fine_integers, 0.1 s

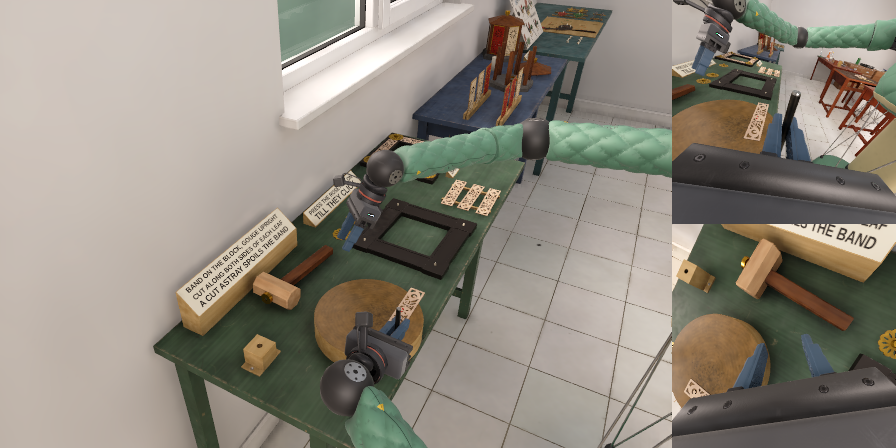R 890 87 905, 30 39 -87, 66 -74 -11, 48. L 635 323 950, -2 -98 -17, -100 2 0, 8. Base. Camera 376 1005 1688, 42 -71 -57, -86 -50 -1
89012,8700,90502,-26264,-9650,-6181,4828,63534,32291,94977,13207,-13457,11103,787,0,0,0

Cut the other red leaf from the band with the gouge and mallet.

93636,6841,91037,-23480,-12663,-7254,4828,63510,32314,94970,13195,-13449,11108,0,-4,2,-5
